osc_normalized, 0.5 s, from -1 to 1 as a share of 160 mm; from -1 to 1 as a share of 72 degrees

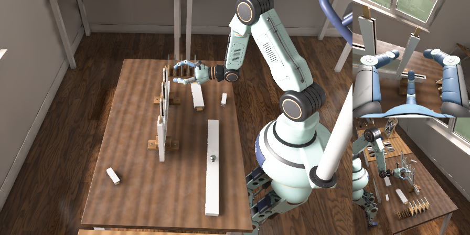R 444 -306 214, 97 -11 -21, -14 -98 -14, 60, tips 0 -37 146, 33 19 146, -33 19 146. Base. Camera 414 805 1097, 2 -69 -72, -100 -3 0

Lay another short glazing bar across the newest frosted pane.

[0.270, 0.415, 0.633, -0.139, 0.186, -0.009, 0.16, 0.000, 0.000, 0.000, 0.000, 0.000, 0.000, 0.000, 0.000, 0.000, 0.000, 0.000, 0.000]
